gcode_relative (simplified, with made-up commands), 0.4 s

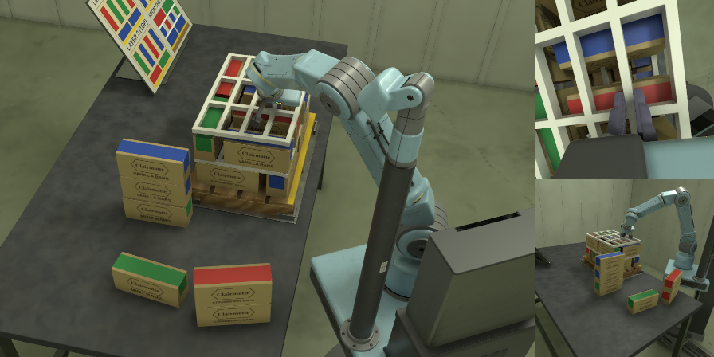R 545 197 984, 41 -25 -88, -51 -86 0, 12. Base. Camera -735 663 2072, 66 -24 -71, -31 -95 3

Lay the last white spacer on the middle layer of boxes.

G91 G1 X0.6 Y-0.3 Z-8.1 A0.0 B0.0 C0.0 S0.0
